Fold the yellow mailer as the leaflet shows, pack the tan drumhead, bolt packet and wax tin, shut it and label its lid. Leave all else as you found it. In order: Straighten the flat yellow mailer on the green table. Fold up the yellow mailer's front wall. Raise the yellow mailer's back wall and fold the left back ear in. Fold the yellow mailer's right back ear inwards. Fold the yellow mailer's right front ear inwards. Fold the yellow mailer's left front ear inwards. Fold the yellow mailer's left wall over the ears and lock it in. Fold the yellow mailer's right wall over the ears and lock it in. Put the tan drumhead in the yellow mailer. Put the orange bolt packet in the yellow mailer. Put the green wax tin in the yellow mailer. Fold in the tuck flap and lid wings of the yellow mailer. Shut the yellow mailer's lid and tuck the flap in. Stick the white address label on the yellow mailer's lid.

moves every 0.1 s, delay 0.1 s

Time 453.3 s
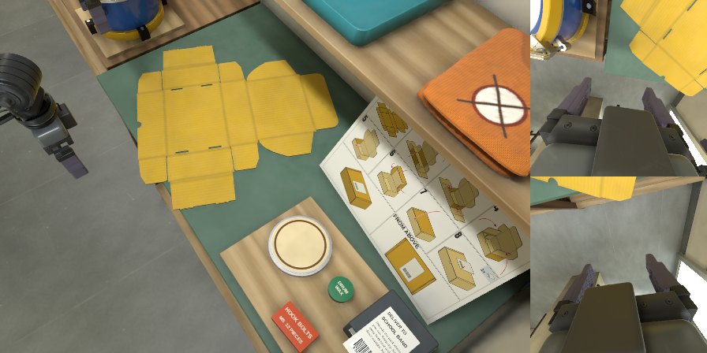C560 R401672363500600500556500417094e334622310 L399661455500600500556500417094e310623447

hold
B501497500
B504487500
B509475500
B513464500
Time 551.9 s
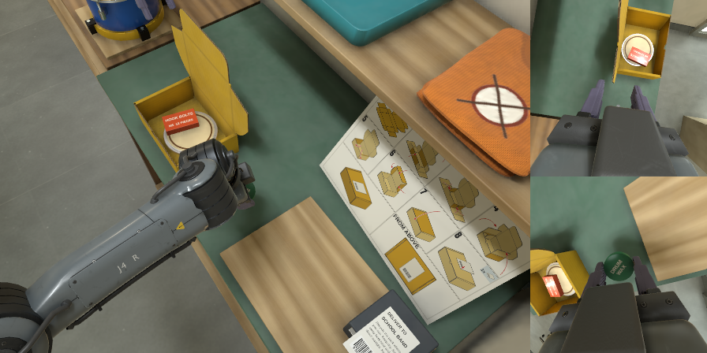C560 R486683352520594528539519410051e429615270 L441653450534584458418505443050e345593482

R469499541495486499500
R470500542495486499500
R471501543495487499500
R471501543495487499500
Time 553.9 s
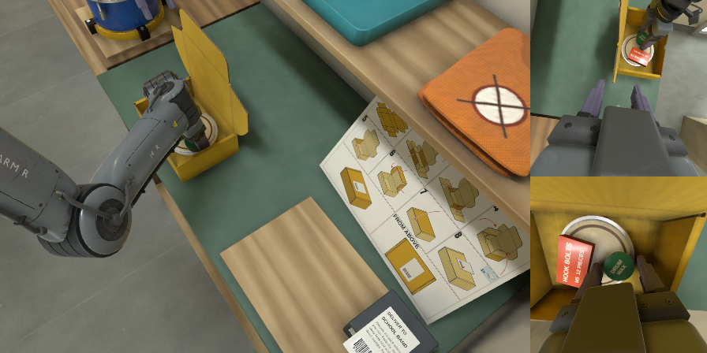C560 R457704394511599513576500434065e441623305 L441653450534584458418505443050e345593482

R500470501
R500465501
R500467500
R500480499
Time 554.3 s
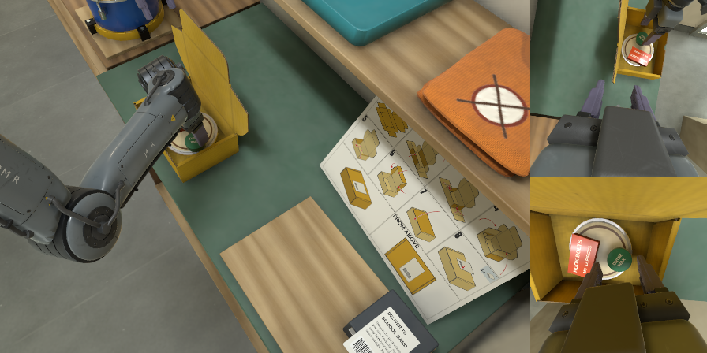C560 R457690394511599513576500435065e432626307 L441652450534584458418505443050e345593482

hold
R501500500
hold
hold
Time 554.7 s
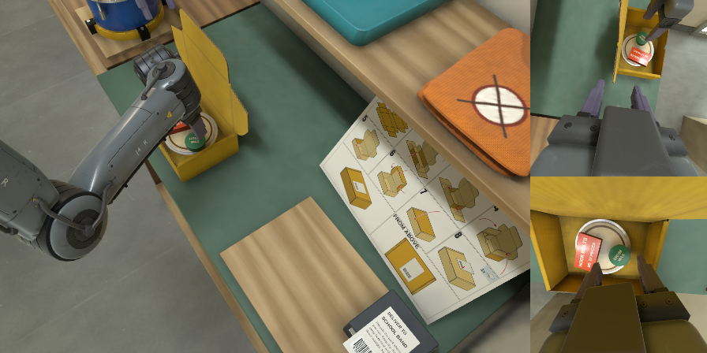C560 R457688394511599513576500434065e431626308 L441652450534584458418505443050e345593482

hold
R506491493508492499497
R511481486516485498500e526485447
R513477481518482497500 L501500498500500500500
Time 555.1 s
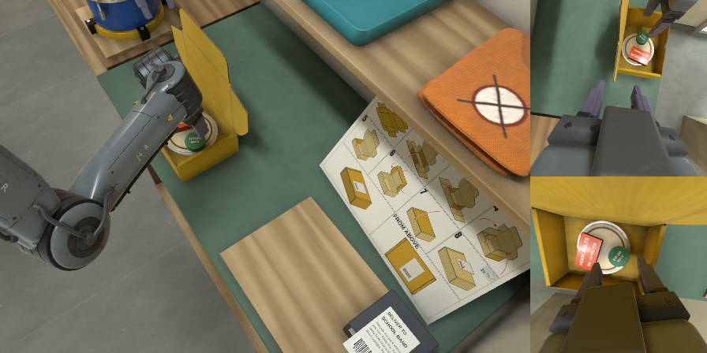C560 R460684392511596525582505443065e436623297 L441652450534584458418505443050e345593482

R512476483519482498500
R510476485519482498500
R511475484519482497492 L500500501
R512475485519482497500
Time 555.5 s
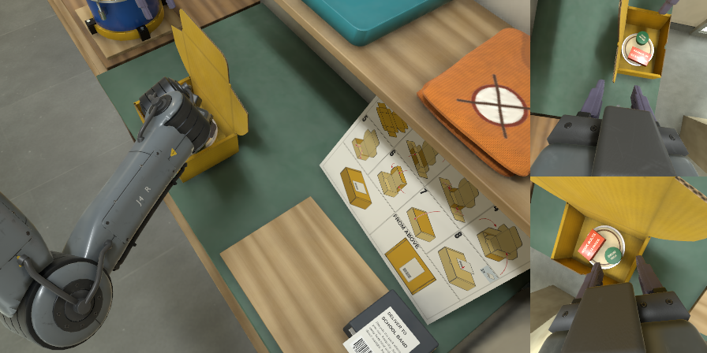C560 R465672383503583556596514475054e442612273 L441652450534584458418505443050e345593482

R512475487519482497497
R511474491519482498500 L500500501501500500500
R511474494518482498500 L500501500
R514470499514480497500 L501501500
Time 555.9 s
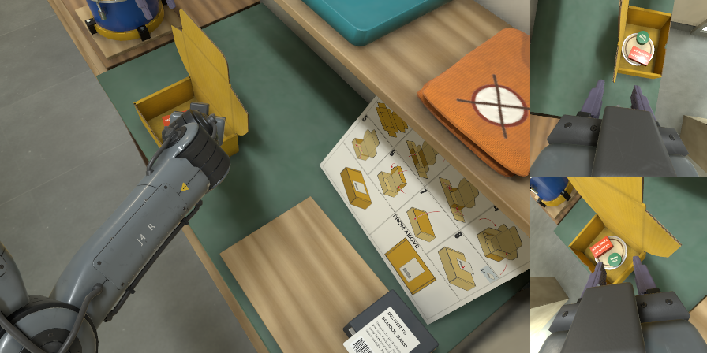C560 R471660379487565575599512507051e446602262 L441653450534585459418506443050e345593482

R516465504510478496500 L501502499
R519462512508477495500 L502503499
R519462519507476495500 L502504498
R516464523506476495500 L502505498
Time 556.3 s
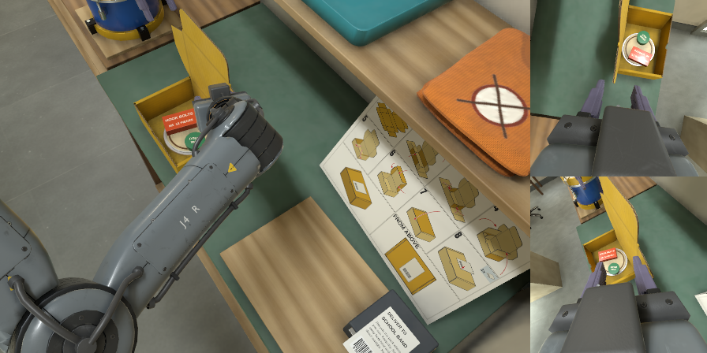C560 R479644385465558574591501542051e461597270 L442654449534585459418506443050e345594482

R514469523506478496500 L503507498
R504486522504486498500 L505513494
R494503521501495499500 L507518491
R487514521 L507522489
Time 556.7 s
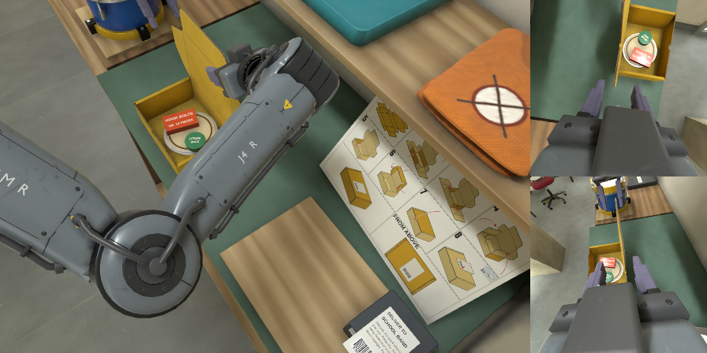C560 R480639394454556569582496558051e471596285 L444659447534585459418505443050e348597479

R487516520500501500460 L508522489500499500460
R492510513500501500460 L506513494500499500460
R498503503500500500460 L502504498500500500460
R501500500 L500500500
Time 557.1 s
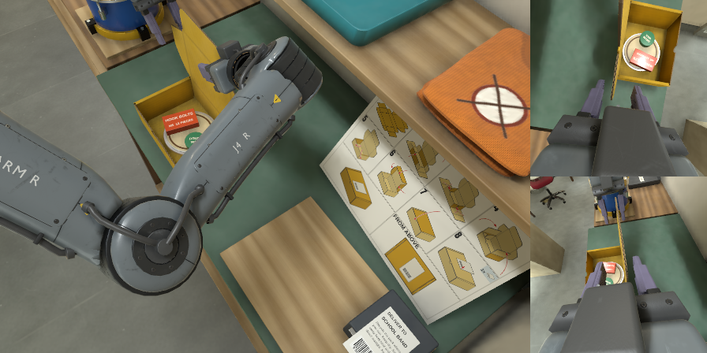C560 R477643399454556569582496557045e470599289 L446666444534585459418505443036e350599477

R500500500500500500460 L500500500500500500464
R499501500500500500469 L499500500
hold
hold
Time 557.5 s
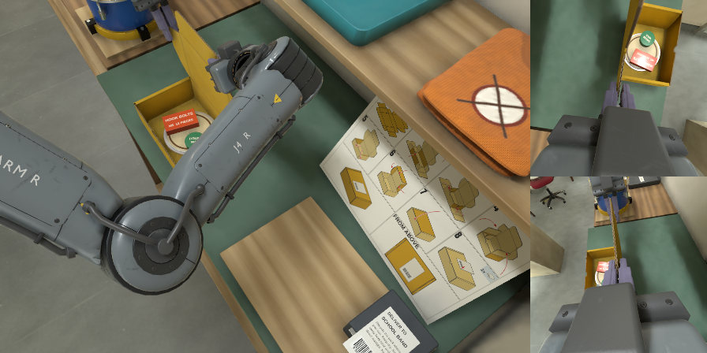C560 R476643399454555569582496557007e470599289 L446665444534585459418505443006e350599477

hold
hold
hold
hold
R498501497506500491500
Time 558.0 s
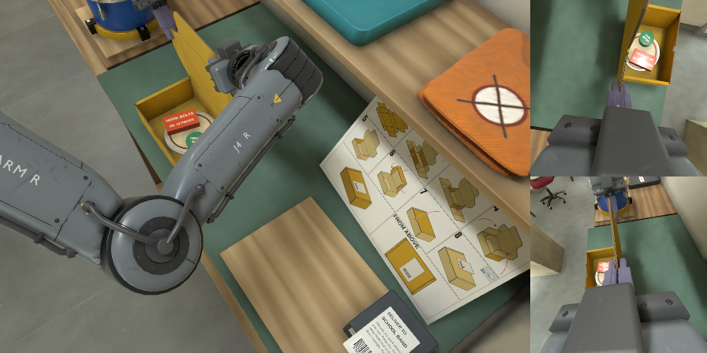C560 R476643400454555569582496557007e470599289 L446665444534585459418505443002e350599477

R495502495512500481500
R493503494515501478500
R493504495515500479500
R494505495515500478500
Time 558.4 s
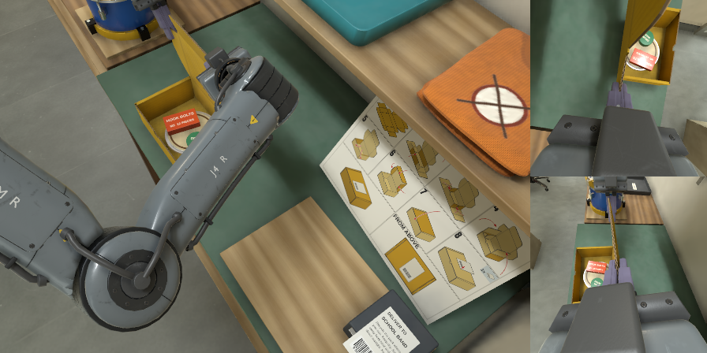C560 R474644398469552579577465553007e461601275 L446665444534585459418506443002e349599477

R494506495515500478500
R494506496515500478500
R495507496515500478500
R496508497515500478500
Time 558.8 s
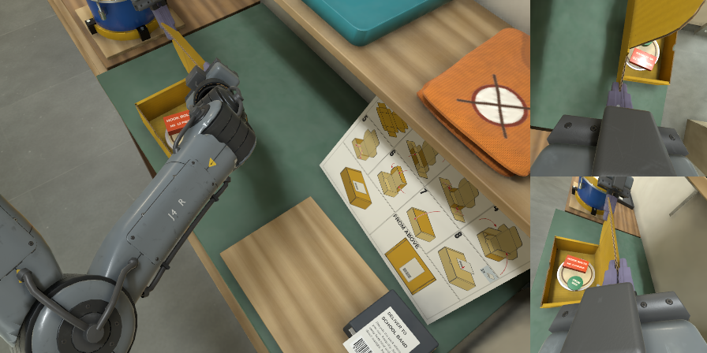C560 R472645396484540590560431541007e451602265 L446665444534585459418506443002e349599477

R496508498514500478500
R496508498514500479500
R497509499515500479500
R498509499515500478500
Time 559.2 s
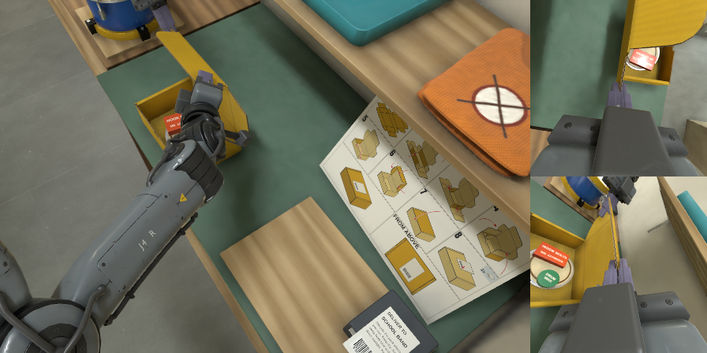C560 R470648395494522597533408523007e443605263 L446665444534585459418506443002e350599477

R498509500514501478500
R499509501514501479500
R500509501515500479500
R501509502515500479500
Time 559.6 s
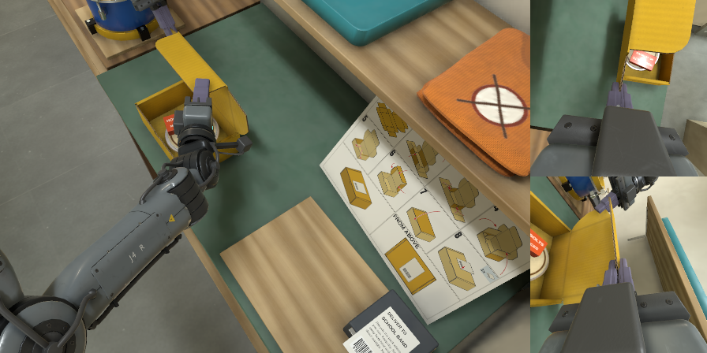C560 R469653394498497600496400497007e439609267 L446665444534585459418506443002e350599477

R501509502515501479500
R501508502514501478500
R502508503514501478500
R503507504515500479500
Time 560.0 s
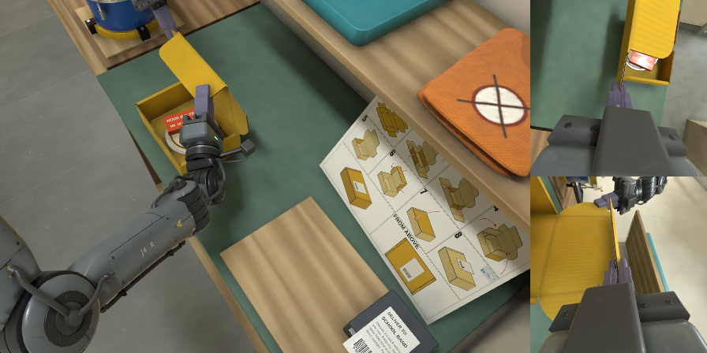C560 R470656394495479598468408478007e441615277 L446665444534585459418506443002e350599477

R503507504514500480500
R502504503509500487500
R500501501502500497510
R498497500494500509507
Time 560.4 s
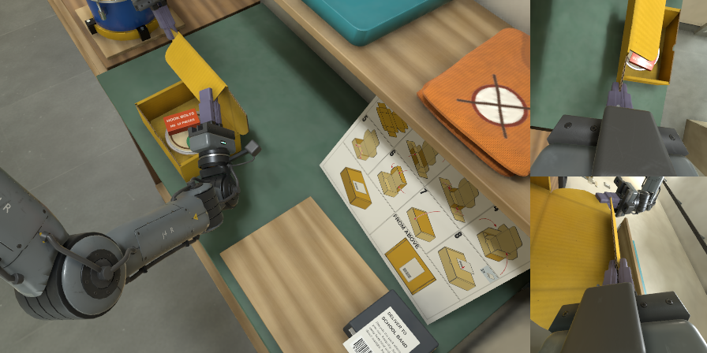C560 R471658395488465593449422464007e444617285 L446665444534585459418506443002e350599477

R497494499487500518518
R497492498485501521500
R497492498485501521500
R498492499485500522500
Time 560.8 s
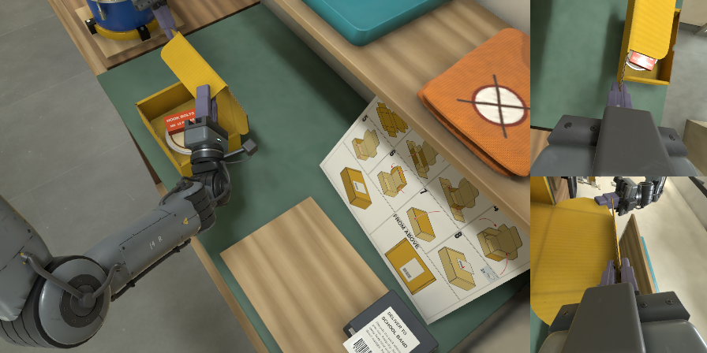C560 R470655395496481598471406481024e440613273 L446665444534585459418506443002e350599477

R499492498485500522500e495489479
R500490493484500522500e498486478
R501489487484500523505
R504486478483500524500
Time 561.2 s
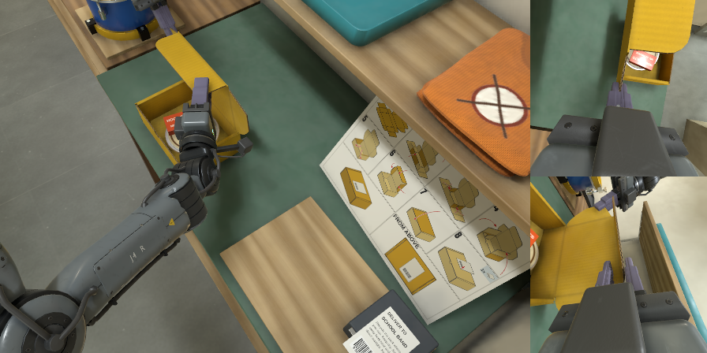C560 R470651393499504600506400504030e439606262 L446665444534585459418506443002e350599477

R506485473482500525504
R511491477480502523500
R515499485479504520504
R518503491477506519500
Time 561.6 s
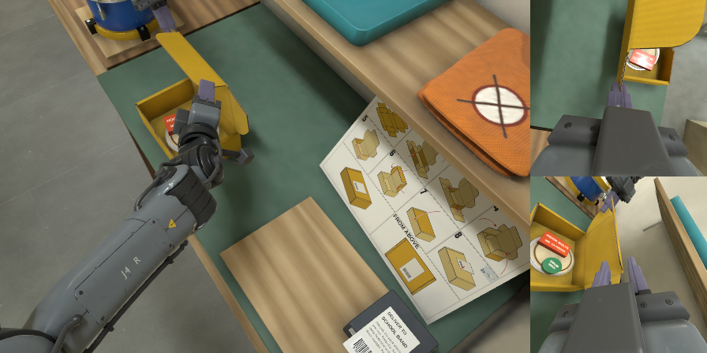C560 R473647383495532595541414531038e446594254 L446665444534585459418506443002e350599477

R520506494476507518504
R521508495475506518500
R520508494475506518505
R520507494475507518500
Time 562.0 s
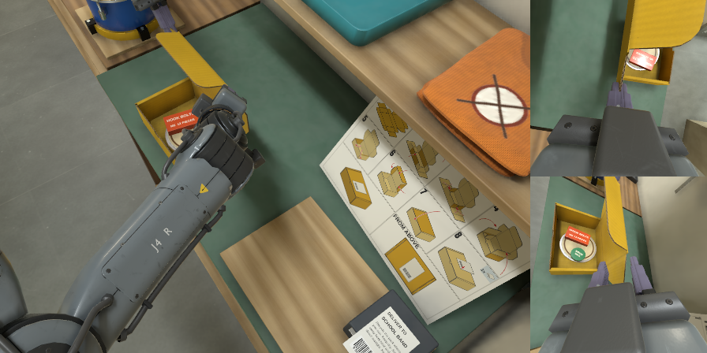C560 R482649380490562577565445553047e459591261 L446665444534585459418505443002e350599477

R519507493475507518504
R516507495476506517500
R511509498479505516500e531494543
R503516504487503510500e524490530
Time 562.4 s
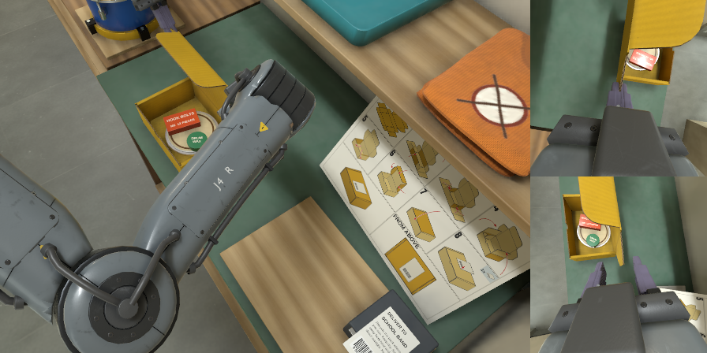C560 R491653377475583550581490557051e472591279 L446665444534585459418505443002e350599477

R497523510495501503500e510499518
R491528513
R491527514500500500460
R495516509500500500460
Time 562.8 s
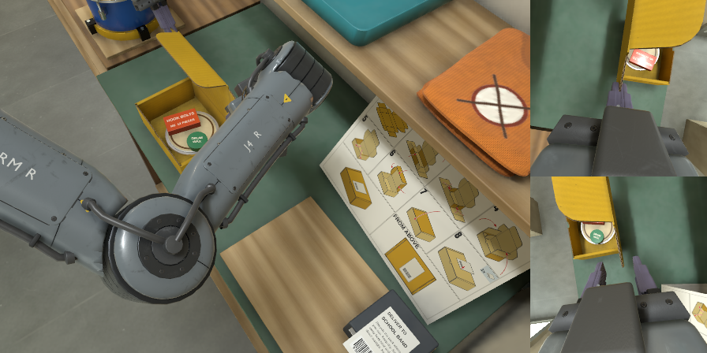C560 R488664382473585546582495557051e474593286 L446665444534585459418506443002e350599477

R498505502500500500460
hold
hold
R500500500500500500460
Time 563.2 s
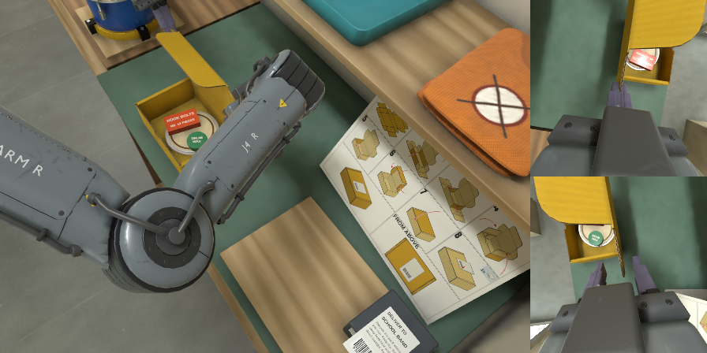C560 R488665383473585546582495557035e474594287 L446665444534585459418505443002e350599477

R500500500500500500472
hold
hold
hold
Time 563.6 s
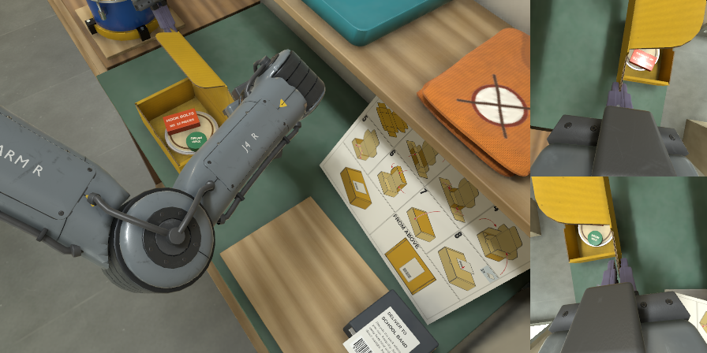C560 R488665383473585546582495557006e474594287 L446665444534585459418505443002e350599477

hold
hold
R495501498501510499500 L496502496500490499500
R491501496503520498500 L493503492500480497500
R486502494504523499500 L490503489500477496500
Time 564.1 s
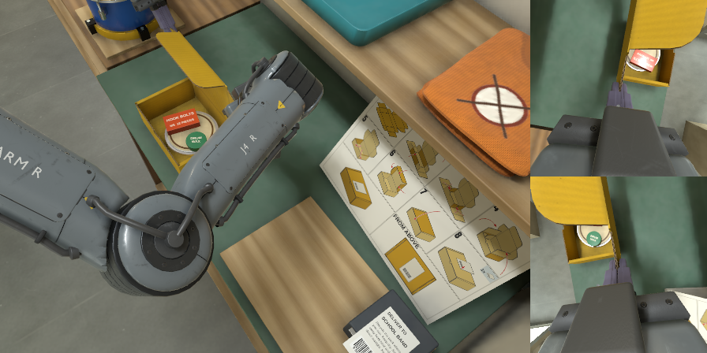C560 R487666383479584549588493548005e470595280 L445665443539584463425507435002e343601476

R486503496503523499500 L492503489500477497500
R487503498503524499500 L493503490499477497500
R487504499504524500500 L494503489499476497500
R487504499504523500500 L496503489498476496500
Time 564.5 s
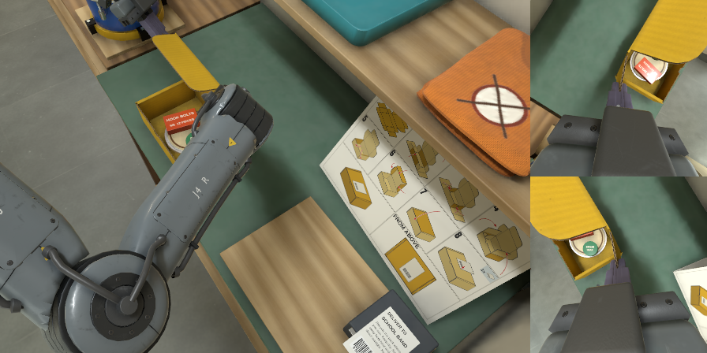C560 R482666380501581558599490513002e460596268 L441666439555582481453511412002e328606471

R487504500504523500500 L497503489498477496500
R487504501504523500500 L497503488498477496500
R487504502505522500500 L498503488498477495500
R487504502505521500500 L499503488498478495500
